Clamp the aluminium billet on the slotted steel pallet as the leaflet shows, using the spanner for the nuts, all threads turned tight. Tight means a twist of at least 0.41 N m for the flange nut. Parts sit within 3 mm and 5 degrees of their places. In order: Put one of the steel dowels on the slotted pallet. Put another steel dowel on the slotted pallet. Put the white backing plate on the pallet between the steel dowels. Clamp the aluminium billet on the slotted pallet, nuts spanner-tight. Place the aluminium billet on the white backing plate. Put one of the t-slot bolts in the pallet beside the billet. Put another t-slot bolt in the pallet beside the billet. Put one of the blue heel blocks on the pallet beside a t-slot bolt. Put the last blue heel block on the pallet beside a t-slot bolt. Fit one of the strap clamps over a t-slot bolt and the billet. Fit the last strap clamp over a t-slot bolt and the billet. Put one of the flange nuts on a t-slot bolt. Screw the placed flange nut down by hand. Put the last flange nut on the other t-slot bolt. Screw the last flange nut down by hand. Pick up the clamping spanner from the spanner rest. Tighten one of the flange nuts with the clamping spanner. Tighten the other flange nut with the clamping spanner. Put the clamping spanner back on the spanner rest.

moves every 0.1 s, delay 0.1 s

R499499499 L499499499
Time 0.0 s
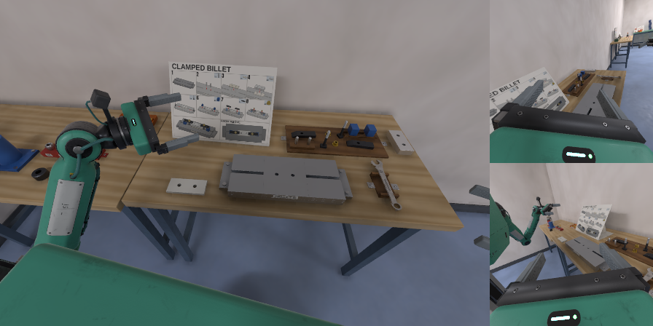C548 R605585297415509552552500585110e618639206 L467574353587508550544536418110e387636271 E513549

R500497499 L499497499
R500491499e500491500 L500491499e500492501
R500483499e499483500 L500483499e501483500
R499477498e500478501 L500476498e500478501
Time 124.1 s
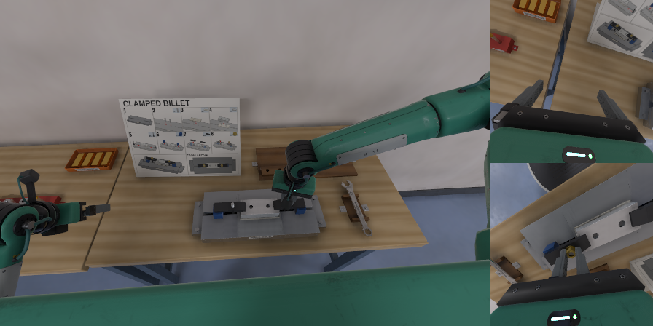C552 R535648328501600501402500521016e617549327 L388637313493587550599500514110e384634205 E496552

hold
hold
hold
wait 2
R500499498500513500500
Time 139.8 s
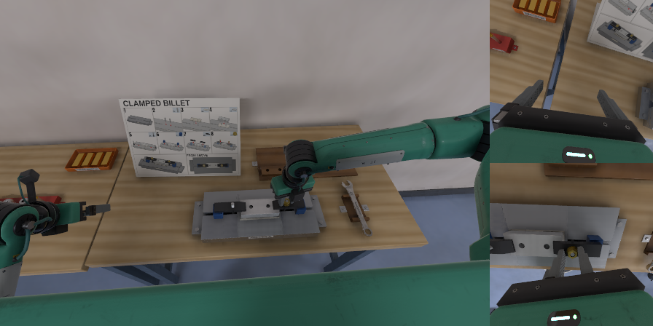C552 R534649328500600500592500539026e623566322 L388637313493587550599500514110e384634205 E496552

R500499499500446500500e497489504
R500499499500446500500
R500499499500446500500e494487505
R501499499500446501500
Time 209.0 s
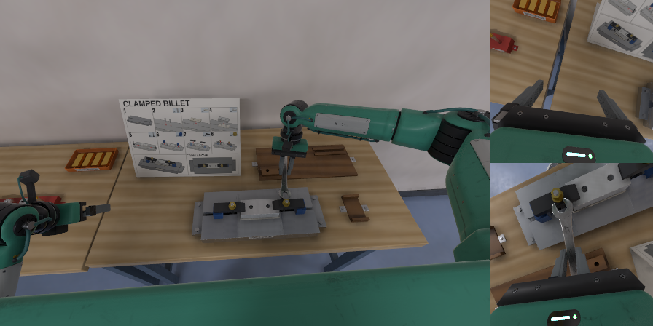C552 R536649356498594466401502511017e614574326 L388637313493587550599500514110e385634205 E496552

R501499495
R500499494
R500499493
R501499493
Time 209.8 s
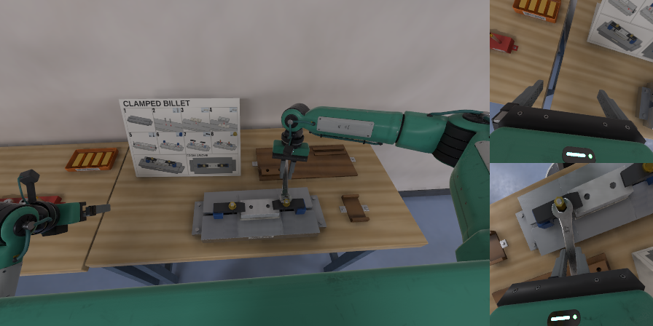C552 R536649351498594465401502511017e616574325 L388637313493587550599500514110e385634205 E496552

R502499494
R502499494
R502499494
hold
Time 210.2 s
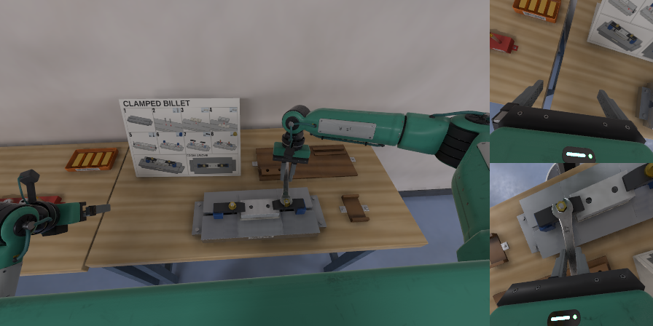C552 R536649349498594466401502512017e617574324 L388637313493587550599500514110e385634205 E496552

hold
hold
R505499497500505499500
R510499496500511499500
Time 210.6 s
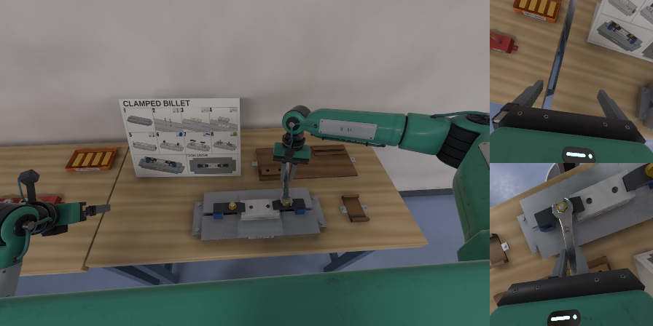C552 R537649349497594466401502513017e617574324 L388637312493587550599500514110e385634204 E496552

R514499495500516500500
R517499494500520500500
R518499492499522500500
R517499491499522500500
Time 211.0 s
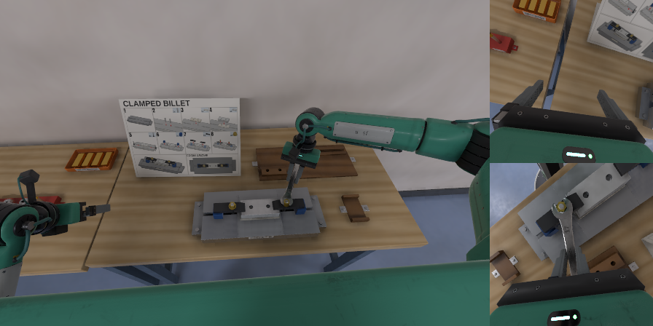C552 R542649348488594468408502539017e625574318 L388637312493587550599500514110e385634204 E496552

R516499490499522500500
R516499489500522500500
R515499487500522500500e521494479
R514499487499522499500
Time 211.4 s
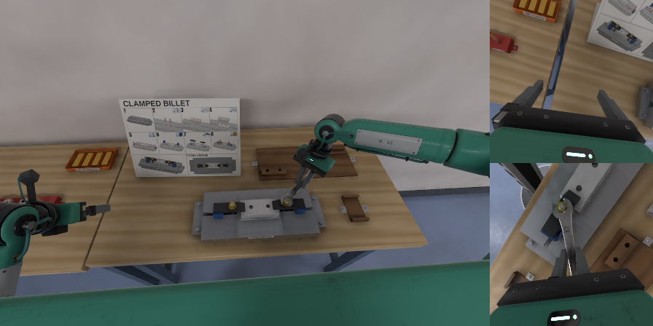C552 R548649344478594475427501568017e635574309 L388637313493587550599500514110e385634205 E496552

R513499486499522499500
R512499485499522500500
R511498484499522500500
R510498483499523500500
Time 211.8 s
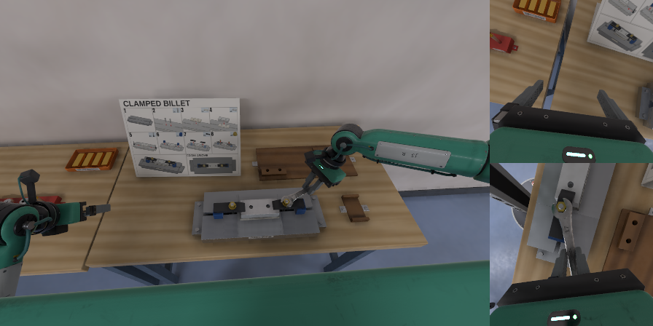C552 R553650338470594483454501589017e644572299 L388637313493587550599500514110e385634205 E496552

R508499482499523500500
R507499482499522499500
R506499482499522499500
R504499481499523500500
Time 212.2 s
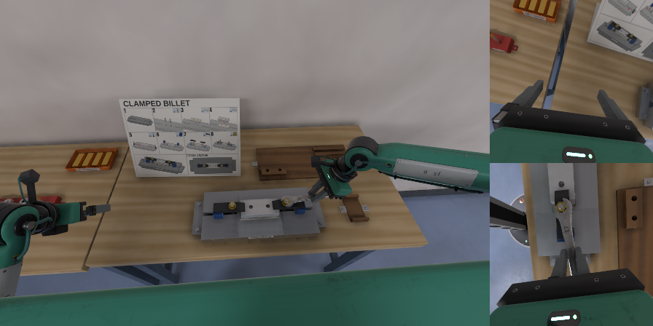C552 R556649331467594494486501599017e650570290 L388637313493587550599500514110e385634205 E496552

R503499481499523500500
R502499482499522500500
R501499488499514500500
R502499494
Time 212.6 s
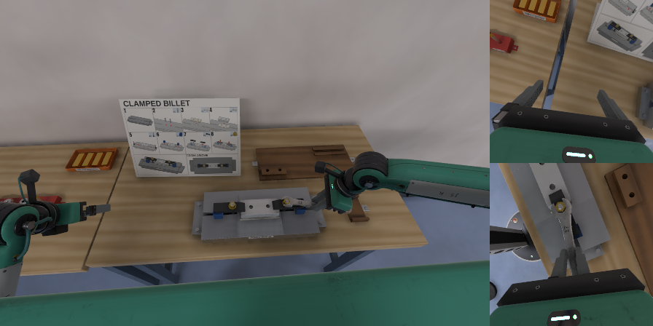C552 R556649325466594505518501598018e654570283 L388637313493587550599500514110e385634205 E496552

hold
hold
hold
R502499497
R502499495500503500500
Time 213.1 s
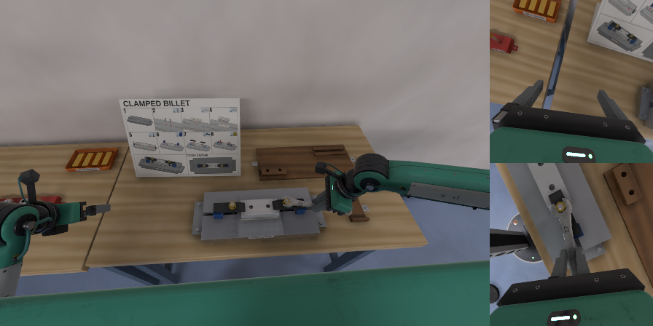C552 R556649324466594505519501598018e655570282 L388638313493587550599500514110e385634205 E496552

R502499494500506500500
R501499493499507500500
R501499492499507500500
R501499492499508500500
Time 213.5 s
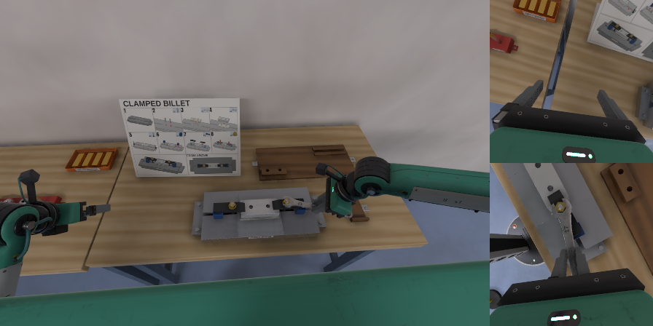C552 R555649323466594508525501597018e655570281 L388637313493587550599500514110e385634205 E496552

R500499492499508499500
R500499492499508499500e501497501
R500499492499508500500
R500500492499507500500
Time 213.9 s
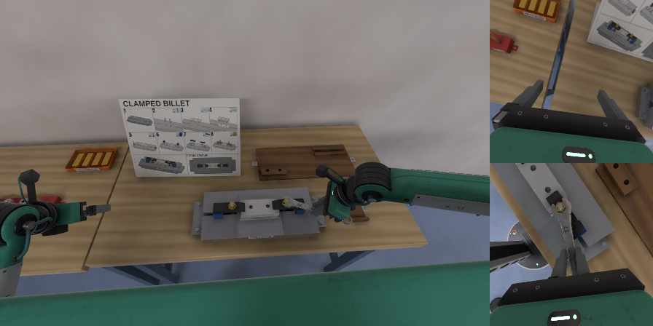C552 R555649321468594512535501594018e655570280 L388637313493587550599500514110e384634205 E496552

R500500492499508500500
R499500491499508500500
R499499491499508500500
R499499492499508500500
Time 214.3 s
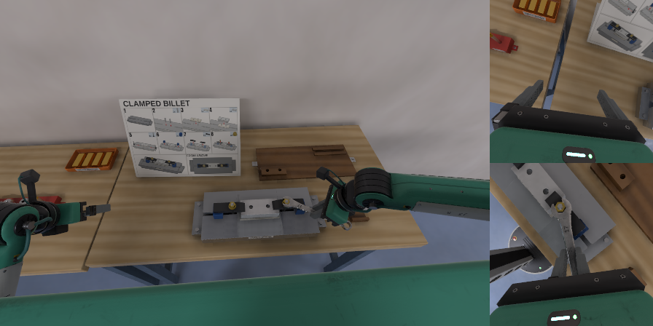C552 R554649319469594515545500589018e655570280 L388638313493587549599500514110e385634205 E496552

R499500492499508500500
R499500492499508500500
R498500492498508500500
R498500492498508500500
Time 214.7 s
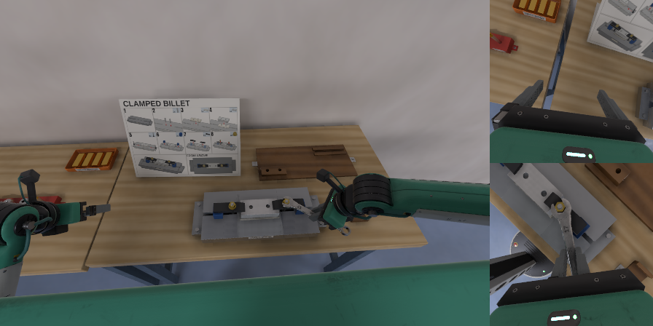C552 R553649317470594518553500585018e655572279 L388637313493587550599500514110e385634205 E496552

R498500492499508500500
R498500491499508500500
R497500491499508500500
hold
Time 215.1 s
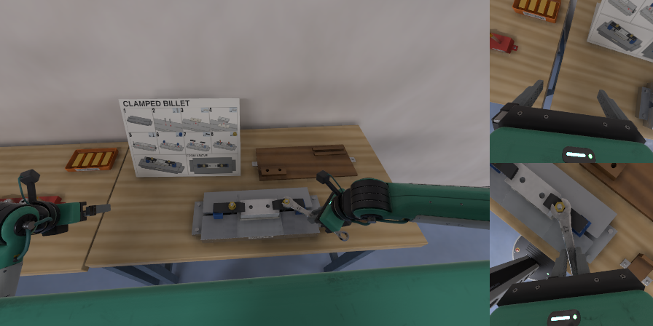C552 R552649315472594521562500579018e655573280 L388638313493587549599500514110e384634205 E496552

R500500495499503500500
hold
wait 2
R501500497499499500500
R503500499499497500500
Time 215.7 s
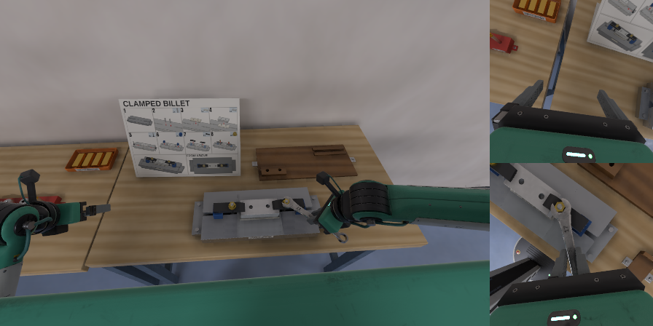C552 R552649315473594522563500577018e654574280 L388637313493587549599500514110e384634205 E496552

R503500499499497499500
R502499499499499499500
hold
hold
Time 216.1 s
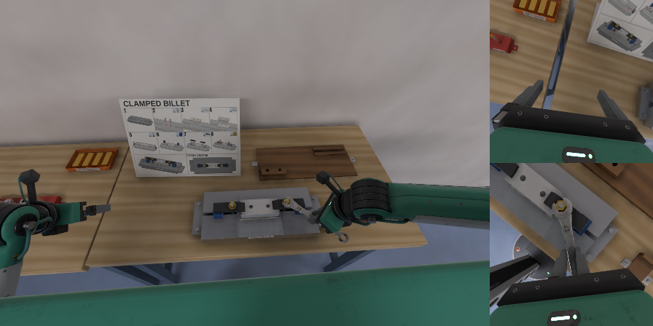C552 R552649315472594520561501580017e655573280 L388637313493587550599500514110e384634205 E496552

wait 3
R499500499
R499500499500501500500
hold
hold
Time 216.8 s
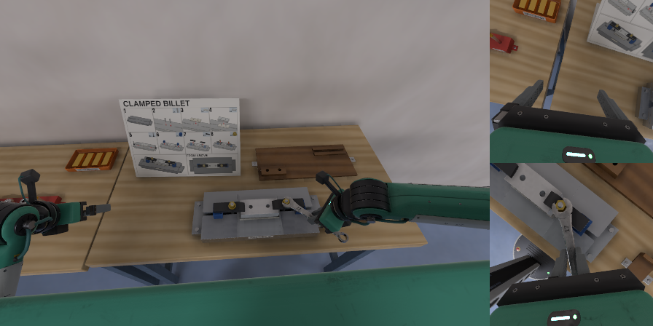C552 R552649315472594520561501579017e654574281 L388637313493587550599500514110e384634205 E496552

R509498496
R518496492
R523493489
R518490491501499500500
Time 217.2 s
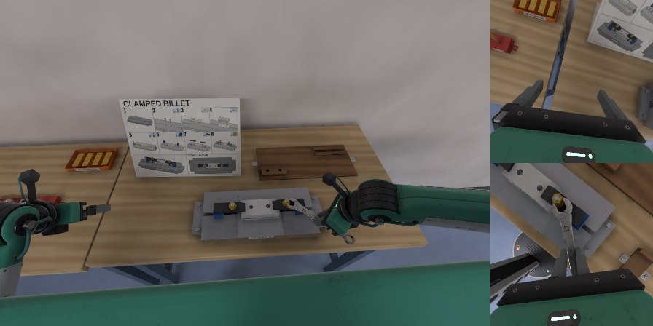C552 R557649313473594519561501579017e657571276 L388638313493587549599500514110e384634205 E496552

R494487500500494500500
R468485509500490500500
R450489512500488500500e474519556
R442494510500487500500e465521564
